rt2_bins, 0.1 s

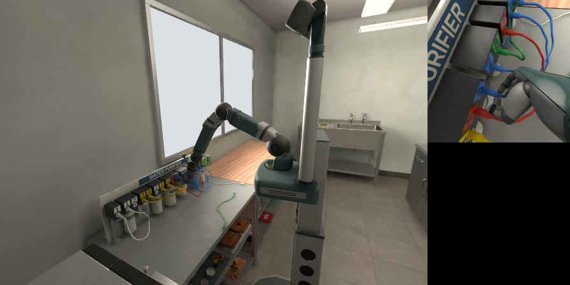R 694 -78 171, 66 45 -60, -12 -73 -68, 4, tips 17 34 105, 18 61 107, 6 44 68. Base. Camera -6 1002 768, 37 -90 -25, -93 -37 -4

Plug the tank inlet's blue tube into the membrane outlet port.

0 126 128 129 128 128 128 204 128 128 128 128 130 128 128 128 129 128 128 128
